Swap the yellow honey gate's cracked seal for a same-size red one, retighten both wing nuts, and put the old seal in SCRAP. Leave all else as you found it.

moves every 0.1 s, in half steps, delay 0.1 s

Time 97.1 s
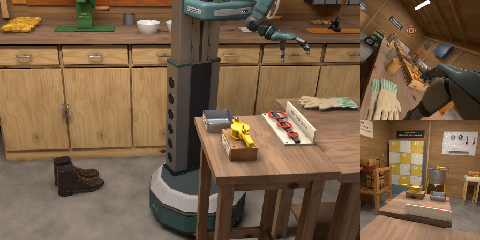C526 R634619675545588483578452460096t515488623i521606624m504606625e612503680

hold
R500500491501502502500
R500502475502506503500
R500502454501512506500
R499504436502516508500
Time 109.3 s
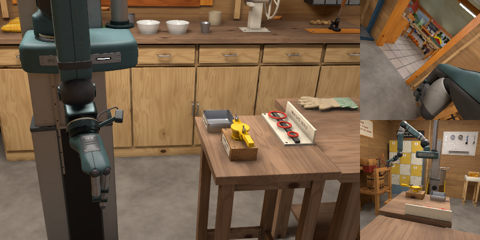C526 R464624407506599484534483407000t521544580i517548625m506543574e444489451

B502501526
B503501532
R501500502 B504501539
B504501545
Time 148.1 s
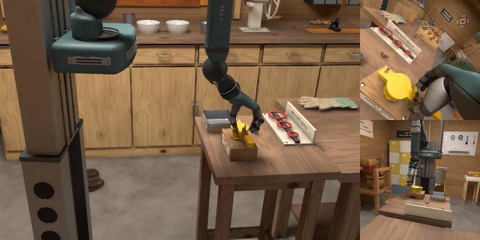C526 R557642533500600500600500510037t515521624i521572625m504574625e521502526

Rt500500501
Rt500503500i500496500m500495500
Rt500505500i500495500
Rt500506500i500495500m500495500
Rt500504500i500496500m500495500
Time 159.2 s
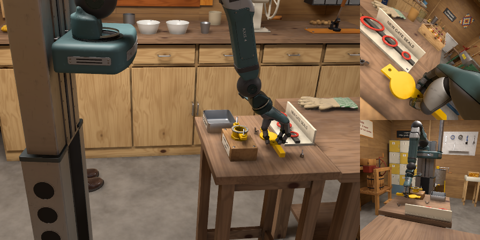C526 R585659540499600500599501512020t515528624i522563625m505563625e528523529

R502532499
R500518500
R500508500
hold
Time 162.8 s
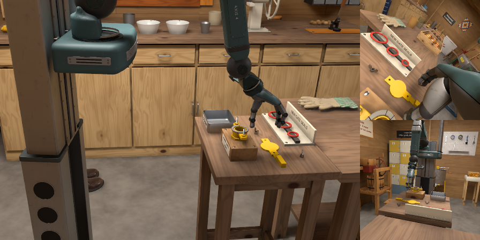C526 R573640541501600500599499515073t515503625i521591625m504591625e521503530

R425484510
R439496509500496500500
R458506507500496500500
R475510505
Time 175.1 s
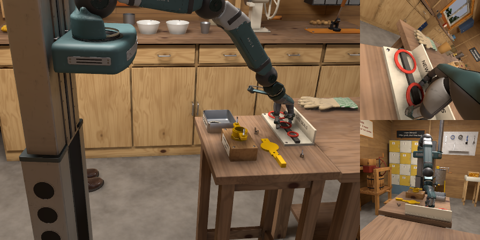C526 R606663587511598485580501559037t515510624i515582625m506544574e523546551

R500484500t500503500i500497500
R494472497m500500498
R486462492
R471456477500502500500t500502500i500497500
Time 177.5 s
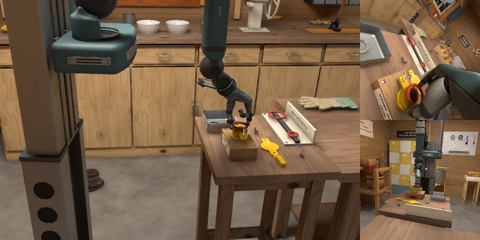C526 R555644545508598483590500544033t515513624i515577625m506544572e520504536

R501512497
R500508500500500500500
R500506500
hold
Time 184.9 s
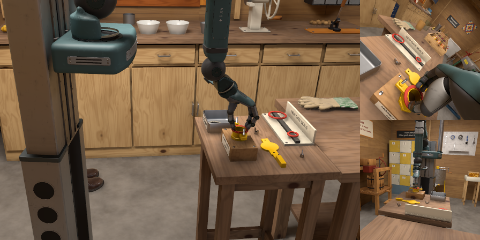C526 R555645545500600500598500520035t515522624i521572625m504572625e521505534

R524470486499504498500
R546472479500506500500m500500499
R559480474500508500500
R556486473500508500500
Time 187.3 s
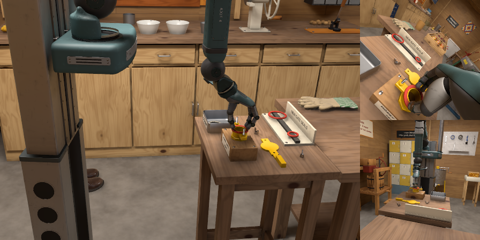C526 R555645545500600500598500519036t515521624i521571625m504572625e521505534

R505506497
R507506496t500502500
Rt500503500
R503504498
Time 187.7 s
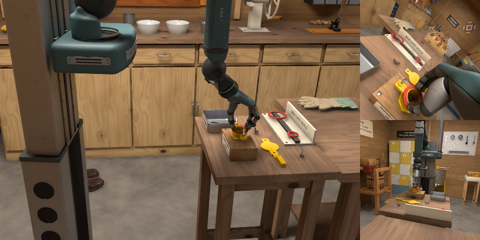C526 R556645545500600500598500519037t516519625i521570625m504572625e521505534

R502500499t499505500i500502501
R502496499
R498496501
R494498501t500500499
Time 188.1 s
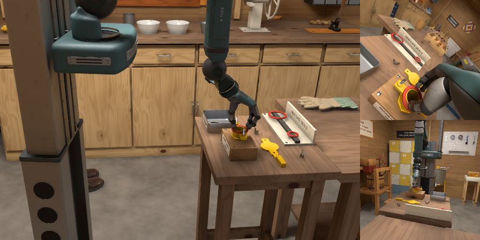C526 R556645545500600500598500519034t515523625i521572626m504572625e521504534

R494502501i500499499
R497508499t500498500
R500512500
R500512500
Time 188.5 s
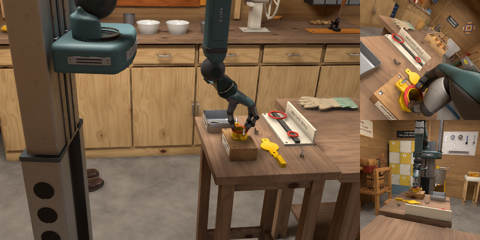C526 R555645545500600500598500519034t515522624i521571625m504572625e521505534

R500516500
R500518500i500501501
hold
hold
R499512498t501499501
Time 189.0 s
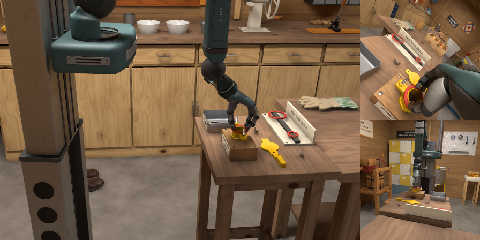C526 R555645545500600500598500519034t515522624i521570625m504572625e521505534

R499502498i500503501
R508490493
R519476489500502500500
R539470480500506500500i500500499
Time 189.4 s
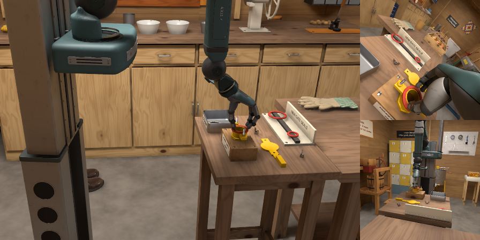C526 R557644544500600500598500519036t515521625i521573626m504572625e520504534

R557476475500508500500t500501499i500499499
R559484474500508500500
R551488476500506500500
R538490481500506500500
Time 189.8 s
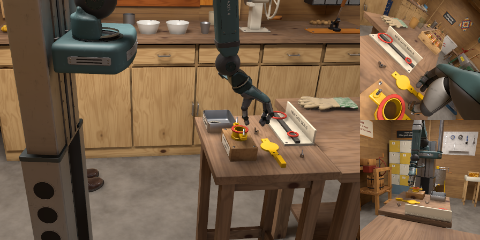C526 R568639540500600500599500514035t515522624i521572625m504572625e520501530

R524494486
R514498492
hold
hold
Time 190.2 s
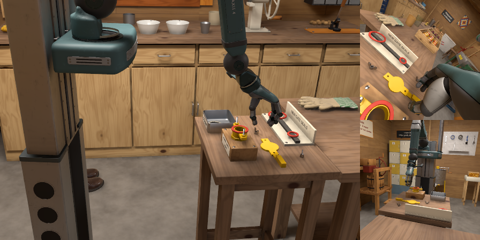C526 R572638537500600500599500512035t515522624i521572625m504572625e520501527

hold
R508502493t500502500i500498500
R518506488497500499500t500510499i500493499m500497500
R528520480497500499500t500504500i500497500m500499500
R536534475496500500500t501512497i500492498m500495499
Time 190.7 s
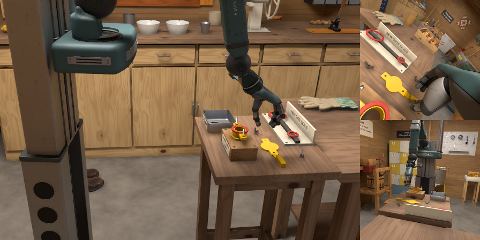C526 R575639535500600499599500512027t515527624i521568625m504571625e520502527

R543548471495500498500t500496501i500503501m500500501
R545556470495500498500
R538554474
R528546480497500499500i500501500
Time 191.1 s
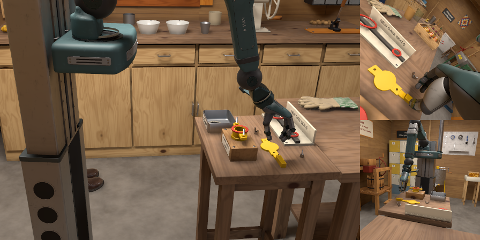C526 R584650529500600495599501512029t515526624i521569626m504570626e525512523

R517534486496498497500
R509524491
R503512496
R502504499
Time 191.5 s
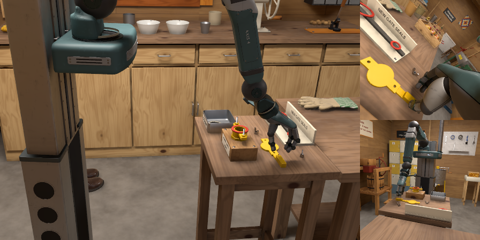C526 R587657527501600493599500512030t515524625i521570625m504570626e528521522

hold
hold
R500504500498498501500
R501510502496494500500
R499518503492488498500
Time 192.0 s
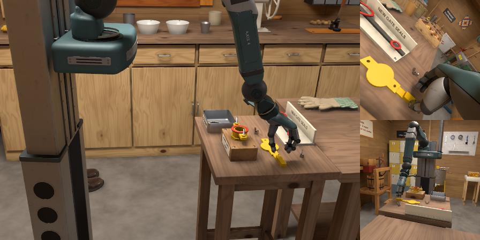C526 R587657527501600493599500513030t515524625i521570625m504570626e528522522

R499524503490486499500
R501528502492488498500
R501532502495492498500
R500526500
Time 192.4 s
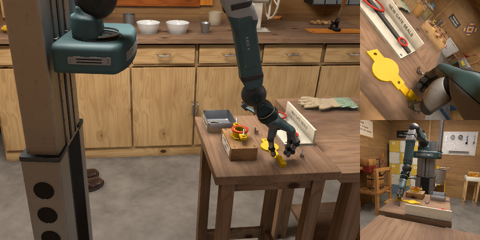C526 R587662527503599487598500522030t515524625i521570625m504570626e529526523

R500516500
hold
hold
R500500500
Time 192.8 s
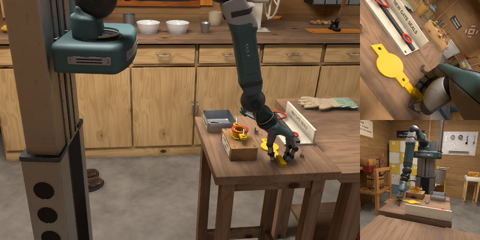C526 R587666527503599486597500523030t515524625i521570625m504570626e529530523

hold
Rt501508500i500493500m500493500
Rt501512500i501494500m500491499
Rt501512500i501494500m500491499
Rt501512499i500492500m500491498
Rt501516497i500493500m500490498
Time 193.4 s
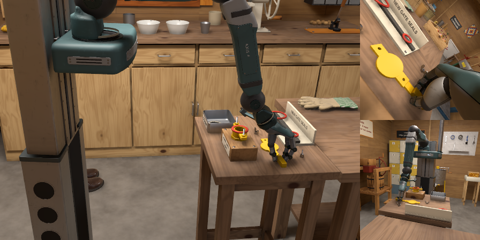C526 R587666527503599486597500523015t516533625i522564626m504562625e529530523

Rt501521494i500492499m500490497
Rt500521494i500489497
Rt500521493m501491496
Rt499522493
Rt498522492
hold
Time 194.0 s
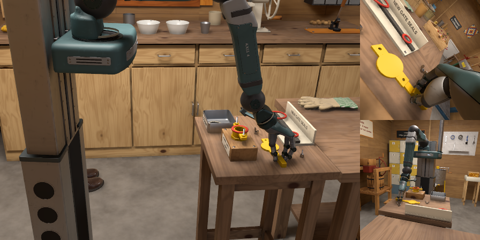C526 R587666527503599486597500523012t516535626i523563627m504561626e529530523

hold
R500492500
R498480501
R497462499
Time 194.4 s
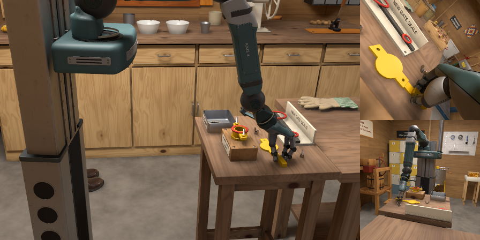C526 R587665527503599486597500523012t515535626i523563627m504562626e529529523

R493444499
R482428496501502502500
R468418493503504501500
R450416489503506501500
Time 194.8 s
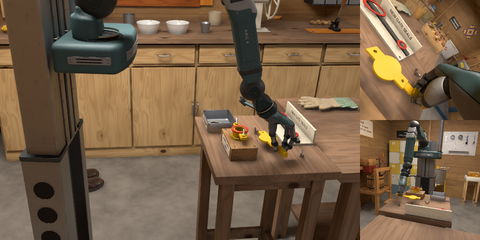C526 R585654527503599486597500523012t515535626i523563627m504562627e527518522

R435424486503508501500
R424440483505510502500
R420456483505510502500
R427474484504508503500
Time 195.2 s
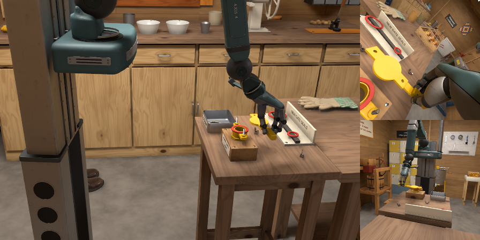C526 R572638524503599489599499517012t515535626i523563627m504562627e520500521

R439488486504508503500
R458502491
R476508495501502502500
R489508497501502502500
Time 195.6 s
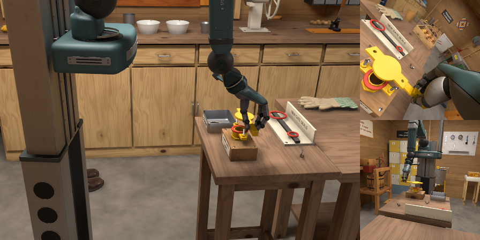C526 R559635522501600491599500512012t514535626i523563627m504562627e517495519

hold
hold
hold
R501504502499498498500
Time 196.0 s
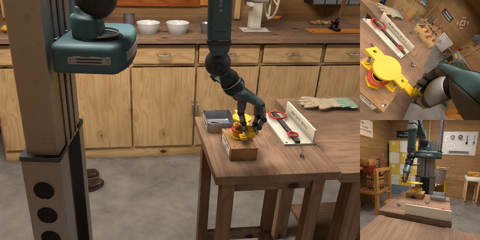C526 R558636521501600492599500511012t514535626i523563627m504562627e517495519

R499508503498498497500
R498508501498498497500
R497510502498498497500
R497512502499498498500
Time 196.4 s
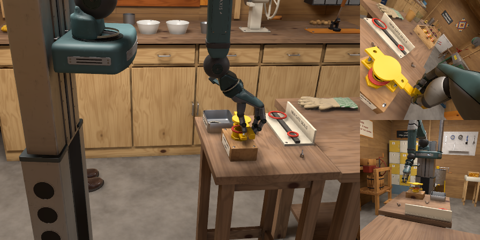C526 R558637521503600491599498512012t514535626i523563627m504562627e518497519

R498514501
R501512502
R500510500
R500506500
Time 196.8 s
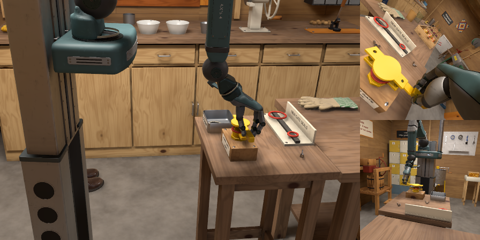C526 R557640521503599490599498513012t514535626i523563627m504562627e520500519

hold
hold
R500506500
R500512500
R501514502
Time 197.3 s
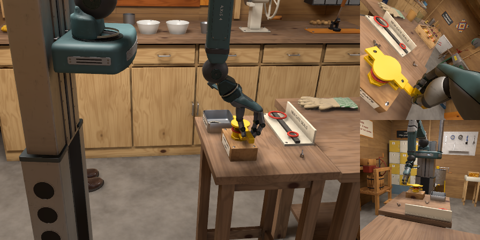C526 R557641521503599490599498513012t514535626i523563627m504562627e520501519

R499512503
R498510501
R500508500
hold
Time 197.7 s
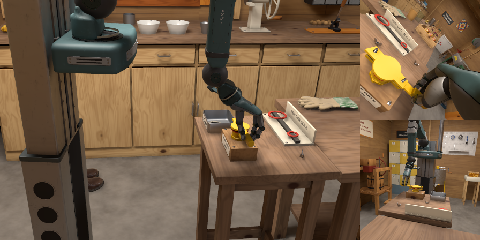C526 R557644521503599490599498513012t514535626i523563627m504562627e522503519

hold
hold
Rt499505498i499495498m500495498
Rt501500500i500499500m500499500
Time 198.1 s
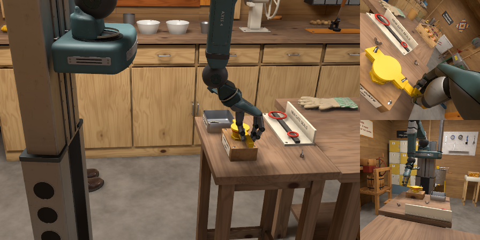C526 R558644521503599490599498513012t514535626i523563627m504562627e522504519

Rt500499500i500503500m500503500
Rt500498500i500505500m500505500
Rt500490499i500509499m500510499
Rt500489498i499507499m500510499
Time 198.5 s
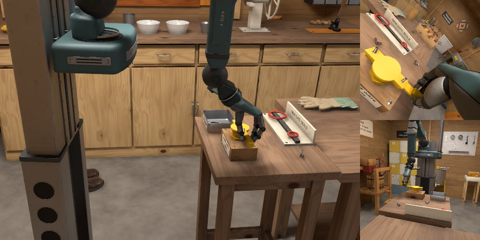C526 R558644521503599490599498513019t515531626i523566627m504566626e522504519

Rt500494498i499503499m500503499
Rt500499499i499499499m500498499
R500498500
hold
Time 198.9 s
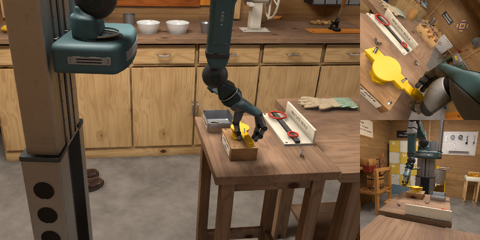C526 R558644521503599490599498513032t515524624i522570625m504571625e522504519

R500494500i500499500
R500488500t500501500m500499500
R500478500
R500466500
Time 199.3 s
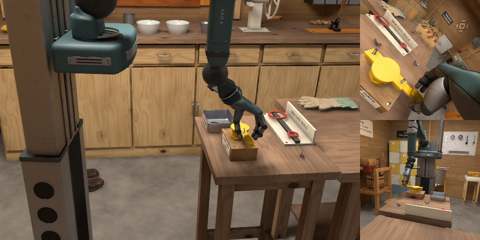C526 R558642521503599490599498513030t515524624i521569625m504569625e521503519

R501464511500498500500
R509472529502494499500
R517486550503492501500
R521498571504488503500
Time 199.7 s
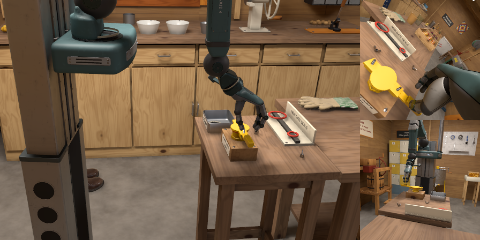C526 R559636526504600491599498516029t515525624i521569625m504569625e518497521

R526504584504486503500
R527510590505486502500
R527516593505488502500
R527520593505488502500
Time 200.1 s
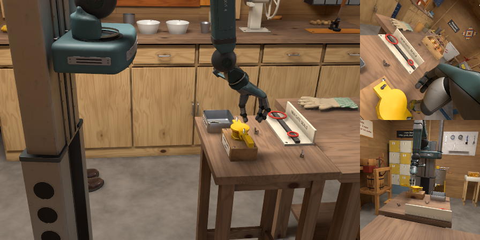C526 R565637543503600494597499525029t515525624i522569625m504569625e518498530

R527526593504488503500
R527532590504490503500
R525540585504490503500
R523548579504492503500
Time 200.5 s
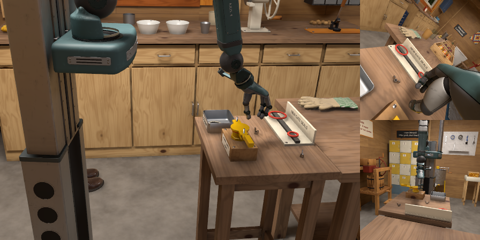C526 R571644562501600498594500533029t515525624i522569625m504569625e519505541

R518552565504494500500
R511552544503496501500
R505544525
R502534512
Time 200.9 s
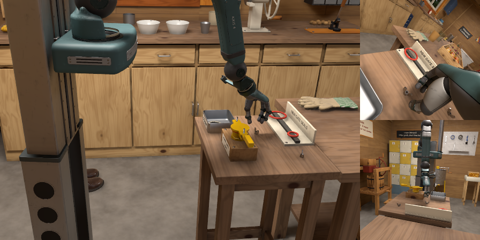C526 R574655574499600499593501537029t515525624i522569625m504569625e521517549

R501522506
hold
hold
hold
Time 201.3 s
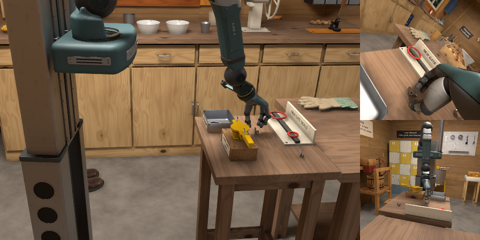C526 R574658575499600500593501537029t515525624i522569625m504569625e522523550

hold
R507506505
R513516511499498498500
R512528514
R509536509
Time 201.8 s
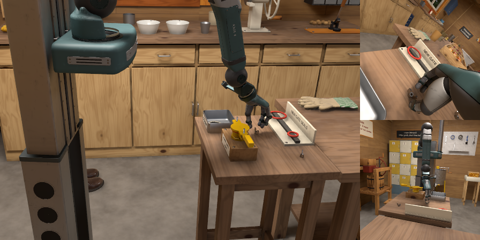C526 R576660576500600500593500538029t515525624i522569625m504569625e522525550

R505530504500500500500
R501518502
hold
hold
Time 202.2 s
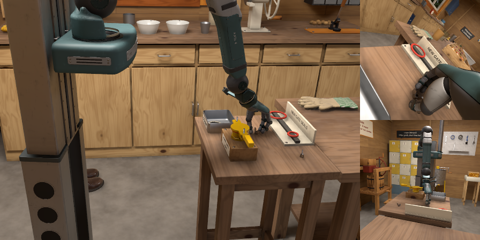C526 R577666578500600500592501538029t515525624i522569625m504569625e523531551

hold
Rt500504500i500496500m500496500
hold
Rt500504500i500496500m500496500
Rt500504500i500496500m500496500
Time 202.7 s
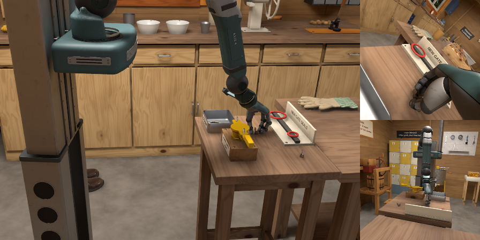C526 R577666578500600500592500538022t515528624i521565625m504566625e523531551

Rt500504500i500496500m500496500
Rt500504500i500495500m500496500
Rt500504500i500495500m500496500
Rt500504500i500495500m500496500
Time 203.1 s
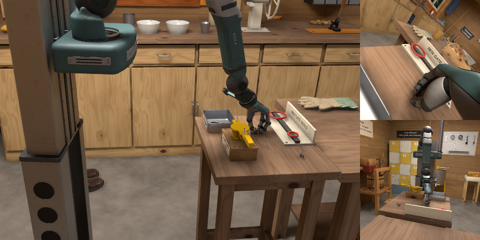C526 R577666578500600500592500538013t515533624i522560625m504561625e523531551

Rt500504500i500495500m500496500
Rt500499500i500498500m500496500
Rt500501500m501500500
Rt501507498i499496498m501500499
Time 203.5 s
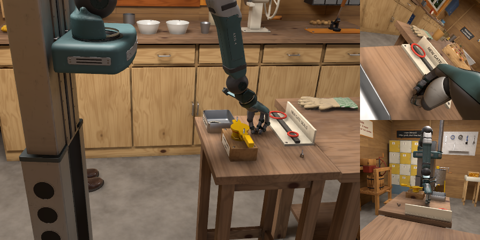C526 R577666578500600500592500538008t515533625i522557626m504557625e523531551

Rt501512497i499494498m500499499
Rt501514495i499492497m500496498
R500496500t501510497i500494498
R500488500i500494498m500495498
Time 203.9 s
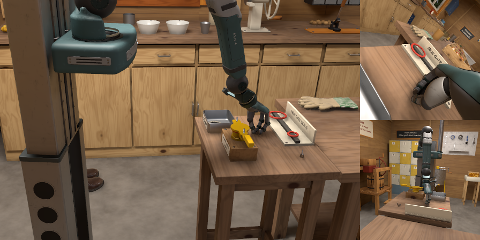C526 R577666578500600500592500538004t515537624i521555625m504558625e523531551

R497476495i499493498
R489464488500502500500t500510497
R477452479
R465440469500504500500
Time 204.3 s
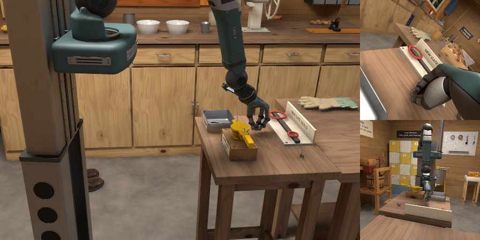C526 R575660576500600500593500538004t515537624i521555625m504558625e523526551

R457432460500504500500t501512496i500493497m501495498
R450430452500506500500
R447432450500506500500
R447438450499506503500i499494498
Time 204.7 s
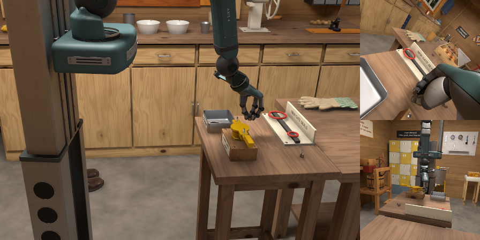C526 R566646567501600500594499534004t515537624i521554625m504558625e519510547

R450450455499506503500
R456466458498506501500
R469488469
R483506482500502500500
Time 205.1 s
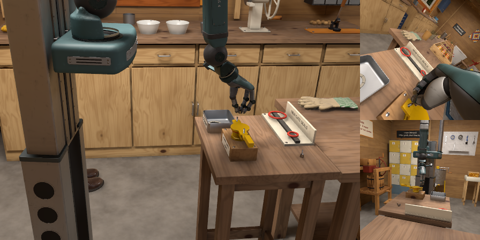C526 R556636558500600500595500530004t515537624i521554625m504558625e515497541

R493512492
hold
hold
hold
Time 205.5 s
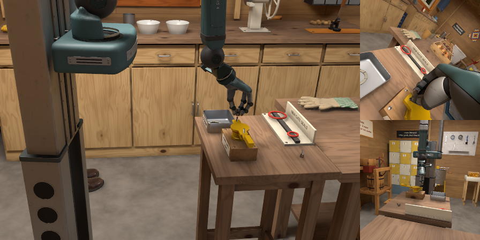C526 R554638557500600500595500530004t515537624i521554625m504558625e515498541

R497502499
R497506499
R498510501
R500512500
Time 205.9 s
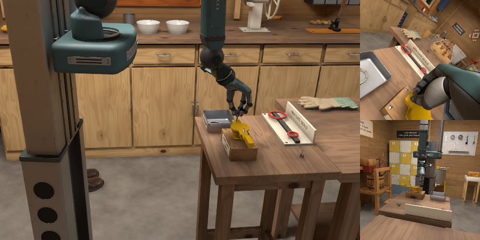C526 R554638556500600500595500530004t515537624i521554625m504558625e516498541

R500512500
R500512500
R500510500
R499508498
